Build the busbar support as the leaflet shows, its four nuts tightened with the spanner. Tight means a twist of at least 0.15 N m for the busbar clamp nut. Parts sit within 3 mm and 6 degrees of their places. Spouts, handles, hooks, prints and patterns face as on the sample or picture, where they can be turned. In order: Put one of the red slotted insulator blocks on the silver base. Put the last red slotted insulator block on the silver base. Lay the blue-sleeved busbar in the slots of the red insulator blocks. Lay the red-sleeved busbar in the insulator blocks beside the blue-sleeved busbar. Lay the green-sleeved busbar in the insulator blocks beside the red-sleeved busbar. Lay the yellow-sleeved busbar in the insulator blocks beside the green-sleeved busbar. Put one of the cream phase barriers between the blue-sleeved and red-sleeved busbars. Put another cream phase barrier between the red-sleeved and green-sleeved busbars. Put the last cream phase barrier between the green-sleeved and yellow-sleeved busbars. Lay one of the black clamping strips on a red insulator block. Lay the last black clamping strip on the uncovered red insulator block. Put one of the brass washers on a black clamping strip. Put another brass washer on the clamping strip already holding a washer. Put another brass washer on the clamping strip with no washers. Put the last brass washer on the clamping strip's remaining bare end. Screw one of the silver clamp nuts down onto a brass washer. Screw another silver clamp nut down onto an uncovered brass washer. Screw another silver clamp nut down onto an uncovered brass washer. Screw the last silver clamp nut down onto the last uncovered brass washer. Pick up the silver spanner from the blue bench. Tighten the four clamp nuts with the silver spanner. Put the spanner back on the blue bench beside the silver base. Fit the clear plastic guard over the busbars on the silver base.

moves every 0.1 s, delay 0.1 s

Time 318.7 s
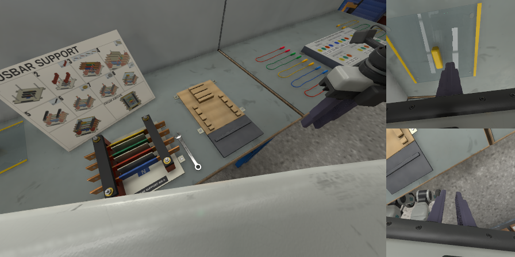C558 R587581303500600500599500487024e635528247 L313604288472594480560501420000e363525234

L520494475499501499500
hold
hold
L497501505501500499536
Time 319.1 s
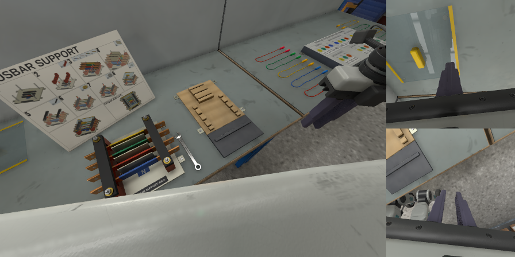C558 R587581303500600500599500487024e635528247 L321601277472594480559501419000e361528218

L494502510502500498500
L488505520503500496500
L484508530504499494500
L482508533504499493500
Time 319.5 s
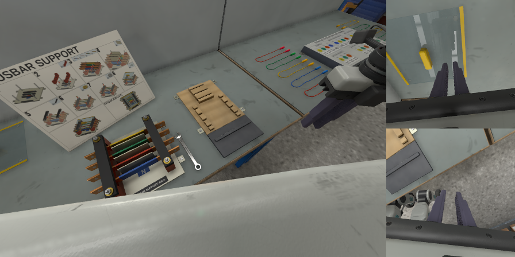C558 R587581303500600500599500487024e635528247 L317603283477596484559500419023e361526224

L482507531505500493500
L486505524504500495500
L491503515503500498500
L496502507
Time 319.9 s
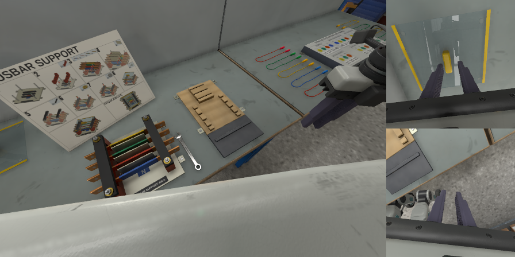C558 R587581303500600500599500487024e635528247 L311605295486598489560499420036e365526243

hold
hold
hold
L500503500
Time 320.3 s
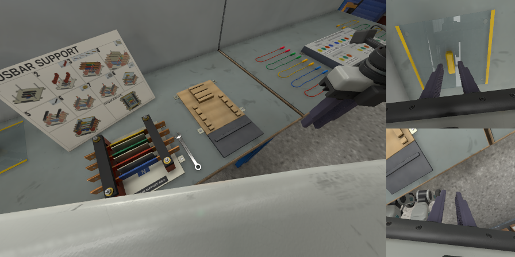C558 R587581303500600500599500487024e635528247 L310606296486598490560500420036e366527245

L500508499
L500512499
L499513500
L499512500
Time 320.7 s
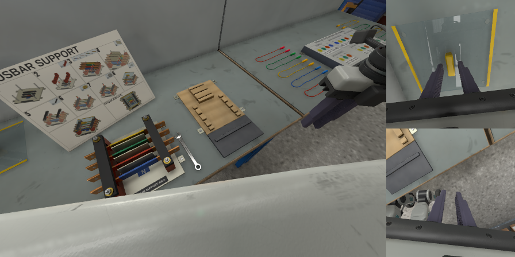C558 R587581303500600500599500487024e635528247 L310610296486598490560500420036e366528245

L500510500
L500505500
hold
hold
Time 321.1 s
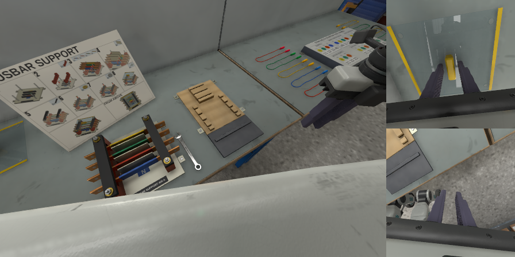C558 R587581303500600500599500487024e635528247 L310613296486598490560500420036e366530246

L500500500500500500464
hold
hold
hold
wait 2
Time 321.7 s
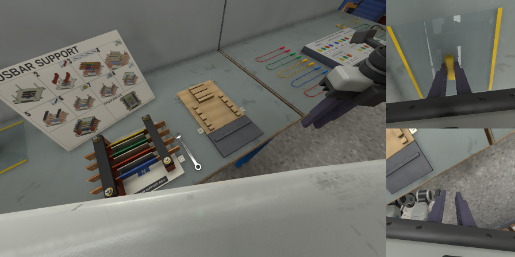C558 R587581303500600500599500487024e635528247 L310613296486598490560500420017e366530246

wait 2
L501492500
L501484497
L505480481500501500500
L512481463
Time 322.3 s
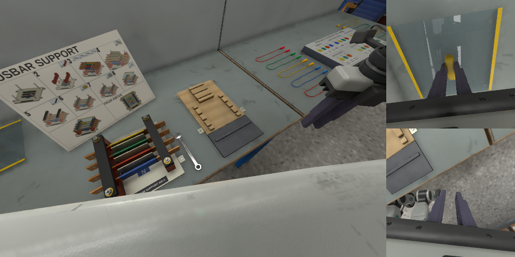C558 R587581303500600500599500487024e635528247 L310610296486598490560500420017e366528245

L519485453500502499500
L525488450500502499500
L534489452500502499500
L542488457499502499500e509522443
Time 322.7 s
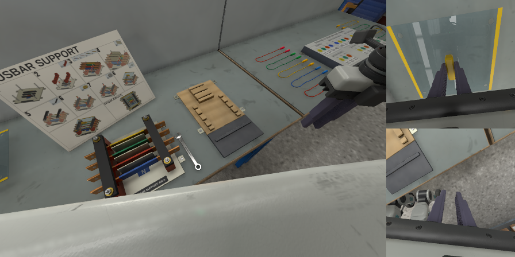C558 R587581303500600500599500487024e635528247 L318603277485598491557501418017e361529216

L550488465499502499500e512522453
L556488474e512518465
L559488484499501499500e509511477
L561488492499502498500e505503487
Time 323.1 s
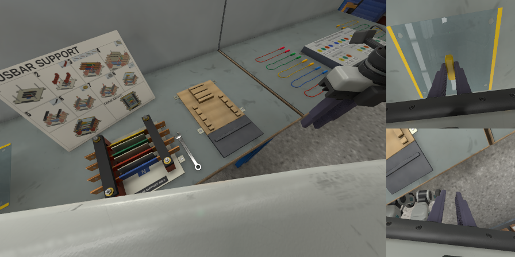C558 R587581303500600500599500487024e635528247 L339598261484598492555502416017e366539194

L562489499e500494498
L562489505499501499500e495490510
L562489510499502499500e491490521
L562489513e489488532
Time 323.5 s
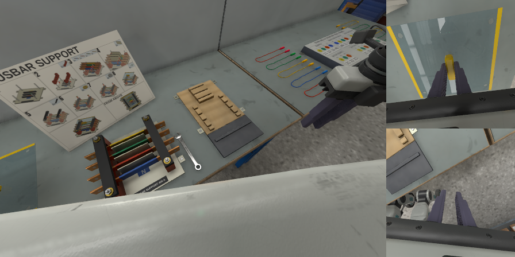C558 R587581303500600500599500487024e635528247 L366593260484598492553501415017e366537192

L561488516
L560489518499501499500
L560492521
L560495523e500470569
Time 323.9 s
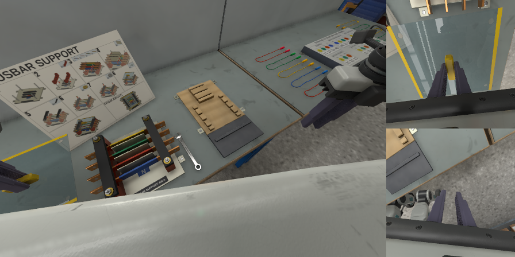C558 R587581303500600500599500487024e635528247 L392588266484598491552501414017e362530210

L560498525500501498500e510468573
L559498527e518471573
L559499528500501499500e527475573
L559500528e536479570
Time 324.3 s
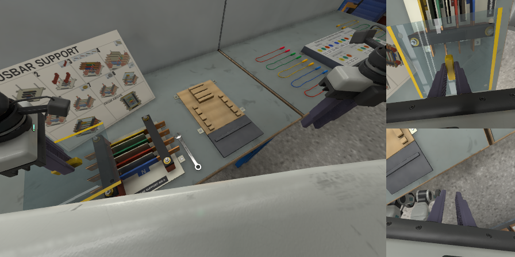C558 R587581303500600500599500487024e635528247 L418587277484598492551501414017e366517241

L557500528e540485562
L553500527e541490552
L540504520e532496536
L524509511e518501520
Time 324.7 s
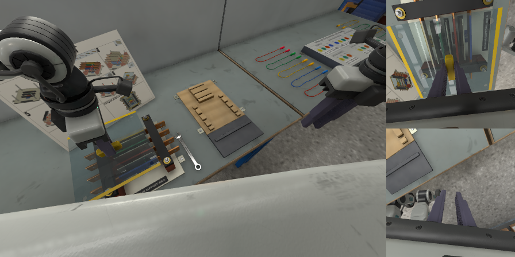C558 R587581303500600500599500487024e635528247 L442586288484598492550501414017e383509268

L511508505
hold
hold
hold
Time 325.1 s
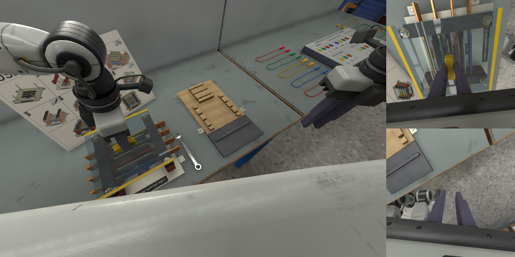C558 R587581303500600500599500487024e635528247 L448589291485598492550501414017e388510274

L501500500
L502501500
L502502500
L500503500
L500505500
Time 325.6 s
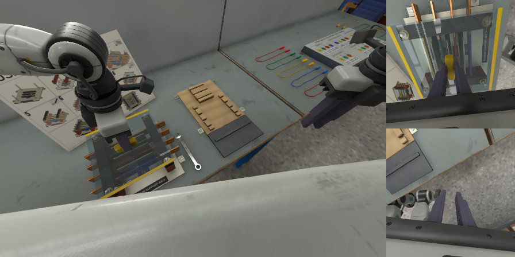C558 R587581303500600500599500487024e635528247 L448590291485598492550500413017e388510274

L500505500
L500505500500501500513
hold
hold
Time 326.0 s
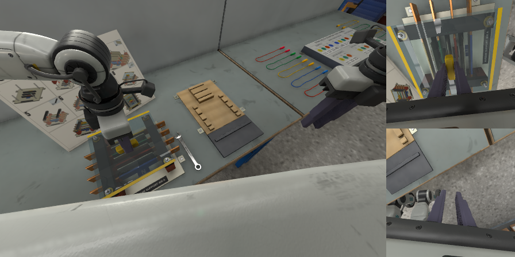C558 R587581303500600500599500487024e635528247 L448592291485598492550500413017e388511275

hold
hold
hold
L500493500
L500486500
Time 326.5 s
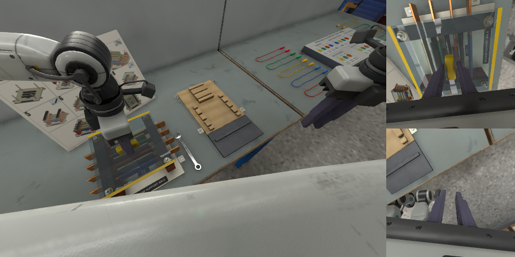C558 R587581303500600500599500487024e635528247 L448592291485598492549500413030e388511275

L498478500
L494473497500500499530
L479476491501500498500
L463483483502500497500
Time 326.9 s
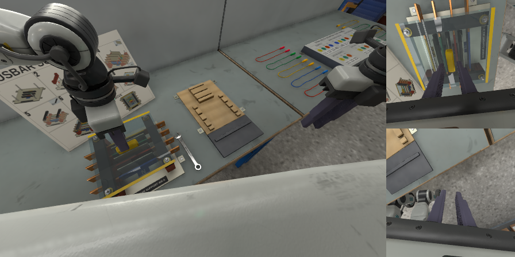C558 R587581303500600500599500487024e635528247 L447583291486599492549500413030e386508272

L456488476502500495500
L456489472502500495500e462513435
L458489469502500496500
L460490467502500496500
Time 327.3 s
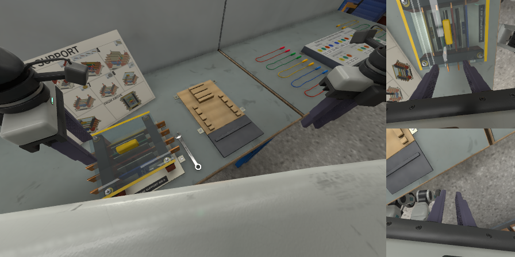C558 R587581303500600500599500487024e635528247 L429577281493600496550500413060e369512248

L464491466502500496500
L469492468501500497500
L478494477500500499500
L487496486500500500500
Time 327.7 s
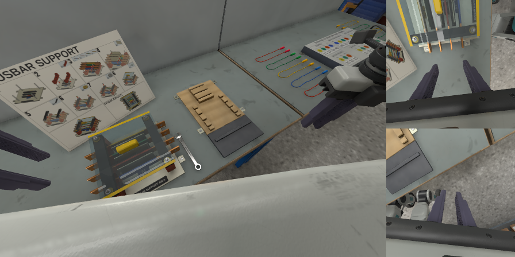C558 R587581303500600500599500487024e635528247 L413572267500600500550500413060e361525217

L494498494
hold
L500500500
hold
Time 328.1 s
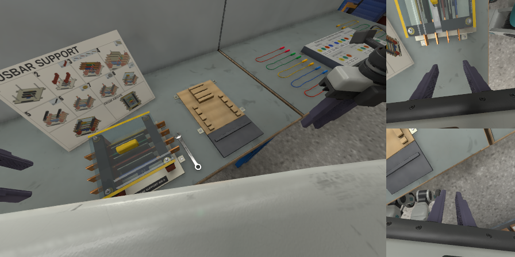C558 R587581303500600500599500487024e635528247 L410571264500600500550500413060e361528211

hold
hold
hold
hold
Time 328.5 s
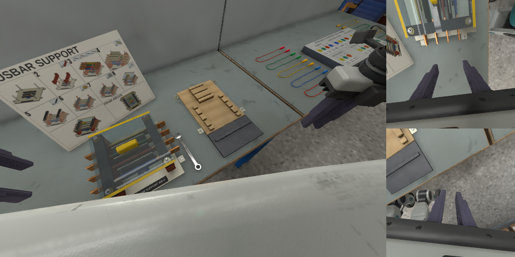C558 R587581303500600500599500487024e635528247 L410571263500600500550500413060e361528211

hold
hold
hold
hold
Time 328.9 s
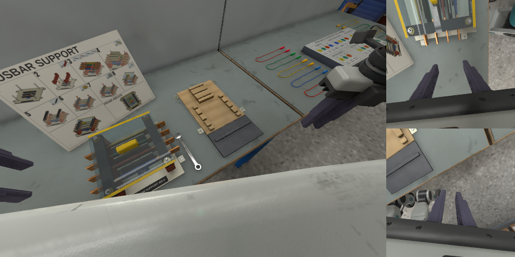C558 R587581303500600500599500487024e635528247 L410571263500600500550500413060e361528211

done
